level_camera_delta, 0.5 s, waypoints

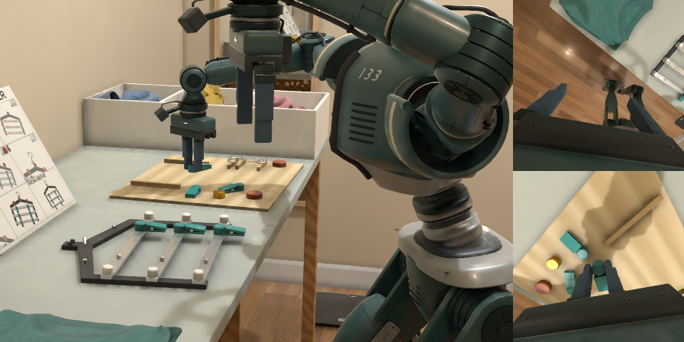R -144 491 1966, 0 100 1, -74 0 68, 23. L 0 210 1069, 0 100 0, -20 0 98, 110. Base. Camera 556, 0 25 97, 100 -2 0

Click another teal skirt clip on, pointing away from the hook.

R463497299499541501490 L500500500 B500500500
